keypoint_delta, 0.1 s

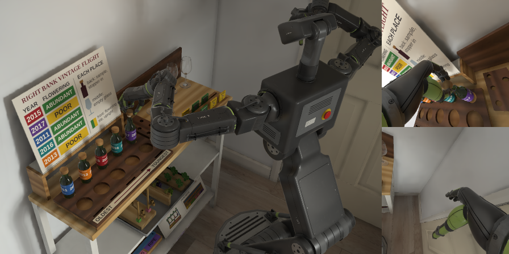R 500 925 1743, 0 100 0, -35 0 94, 96, tips 15 -12 123, 21 106 124, 4 106 125, -13 107 122, -28 104 102. L -197 1068 1353, -23 97 -4, 95 22 -22, 21, tips 14 -28 124, 24 -63 125, 7 -65 125, -10 -42 56, -22 -41 51. Base. Camera 1256, 3 65 76, 100 -4 0

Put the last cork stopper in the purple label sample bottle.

R500500500 L502511500482497504512503497t501488497i499505498m500506498r500500500l501501501 B500500500
